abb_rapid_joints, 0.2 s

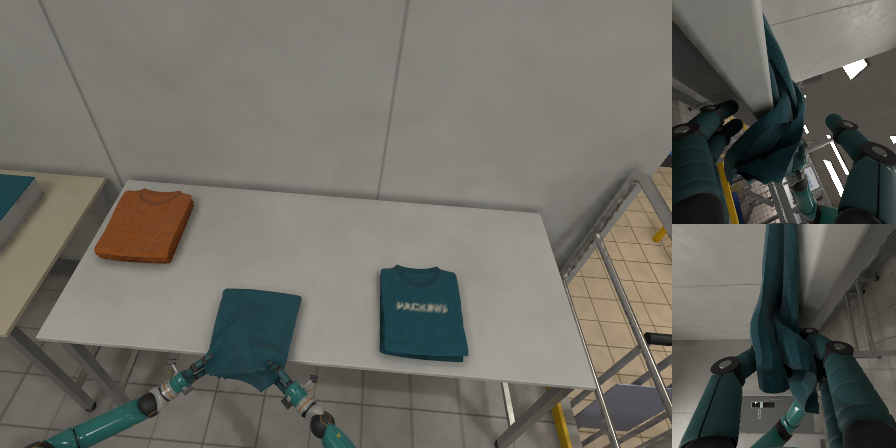R joints 28 50 -27 117 -31 5 -109, 503 -94 17, 65 76 2, 3 0 -100, 3, tips 0 -12 146, 12 8 147, -12 8 148. L joints 37 51 -43 101 -142 -33 -14, 517 96 5, 62 -73 29, -42 1 91, 95, tips 0 56 146, 12 -57 146, -12 -55 147. Torso joints 377. Base. Camera -55 -301 1332, 67 4 -74, 10 -99 4
T_ROB_R: MoveAbsJ [27.9,50.1,-26.7,116.7,-30.8,4.7,-108.8], vmax, fine, tool0;
T_ROB_R: g_MoveTo 2.9;
T_ROB_R: Set_thumb [0.0,-11.6,146.3];
T_ROB_R: Set_index [11.5,8.4,147.0];
T_ROB_R: Set_middle [-11.5,8.4,148.1];
T_ROB_L: MoveAbsJ [36.9,51.0,-43.1,100.5,-142.0,-33.3,-14.0], vmax, fine, tool0;
T_ROB_L: g_MoveTo 95.3;
T_ROB_L: Set_thumb [0.0,56.2,145.6];
T_ROB_L: Set_index [11.5,-57.2,145.9];
T_ROB_L: Set_middle [-11.5,-55.1,146.6];
Set_torso [377.5];
Set_base [0.0,0.0,0.0];

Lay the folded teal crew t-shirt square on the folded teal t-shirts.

T_ROB_R: g_MoveTo 0.0;
T_ROB_R: Set_thumb [0.0,20.7,126.5];
T_ROB_R: Set_index [11.5,-15.9,133.7];
T_ROB_R: Set_middle [-11.5,-18.1,133.3];
T_ROB_L: MoveAbsJ [36.9,50.8,-43.1,100.8,-141.7,-32.7,-14.1], vmax, fine, tool0;
T_ROB_L: g_MoveTo 96.1;
T_ROB_L: Set_thumb [0.0,56.5,145.5];
T_ROB_L: Set_index [11.5,-57.1,146.9];
T_ROB_L: Set_middle [-11.5,-55.3,146.6];
Set_base [-0.1,0.0,0.0];
